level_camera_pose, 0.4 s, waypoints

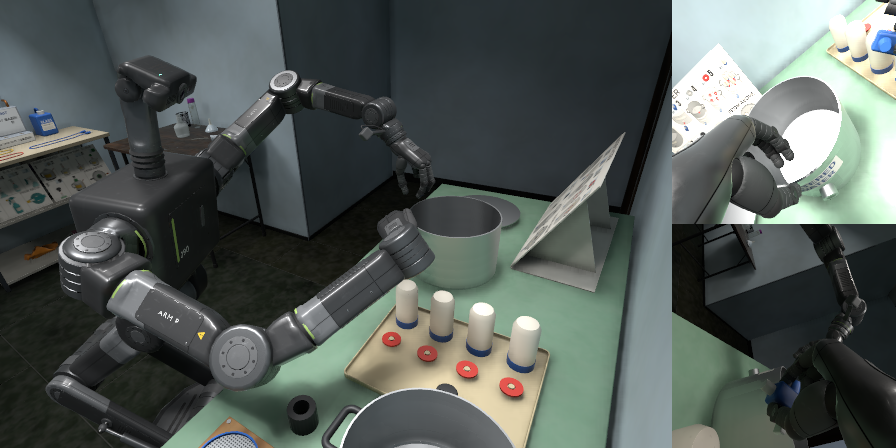R 110 469 742, 40 74 55, -38 -41 83, 9, tips 17 31 124, 15 65 125, 6 45 62, -10 43 56, -22 42 51. L 167 446 971, 0 100 0, -82 0 58, 26, tips 15 -26 125, 24 -67 125, 6 -67 125, -10 -40 66, -21 -39 60. Base. Camera 641, -4 48 88, 100 8 0
R527617436540574555462459583009t500500500i500500500m500500500r500500500l500500500 L542611493500600500418500558026t500500500i500500500m500500500r500500500l500500500 B500500500

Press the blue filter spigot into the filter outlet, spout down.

R525617448544564563432478570000t501534484i505468485l501499500 L542611493500600500418500558025t500499500
